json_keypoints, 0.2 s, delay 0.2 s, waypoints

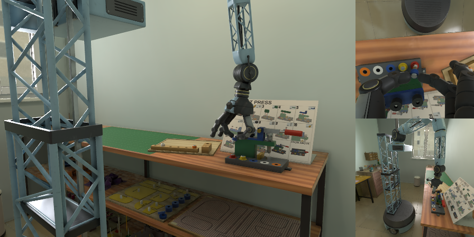R 564 -238 115, -9 11 -99, 7 99 10, 14, tips 0 -21 159, 30 94 176, 0 17 160, -30 95 177. Base. Camera -396 -733 332, 76 64 -12, 65 -76 -1
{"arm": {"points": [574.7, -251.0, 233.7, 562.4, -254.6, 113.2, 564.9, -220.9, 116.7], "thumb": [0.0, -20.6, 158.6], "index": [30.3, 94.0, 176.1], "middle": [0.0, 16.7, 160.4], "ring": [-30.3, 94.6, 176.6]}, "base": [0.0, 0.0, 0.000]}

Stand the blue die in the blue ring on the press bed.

{"arm": {"points": [546.0, -299.5, 211.7, 567.6, -303.4, 93.3, 565.7, -283.5, 94.0], "thumb": [0.0, -14.4, 155.2], "index": [30.3, 95.0, 176.1], "middle": [0.0, 6.0, 155.1], "ring": [-30.3, 94.5, 176.7]}, "base": [-0.1, 0.0, 0.000]}
